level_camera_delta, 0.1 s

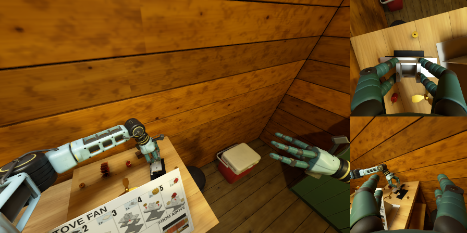R 353 343 275, -76 7 65, 62 37 69, 112, tips 19 -66 131, 19 66 131, -19 66 131, -19 -66 131. L -105 566 384, 28 96 7, 21 1 -98, 38, tips 19 27 130, 19 -27 131, -19 -27 131, -19 27 131. Base. Camera 713, 0 62 78, 100 0 0

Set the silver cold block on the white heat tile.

R500500500500500500500 L499503500500500500485t500471489i501544476m501545475r501457476 B500500500
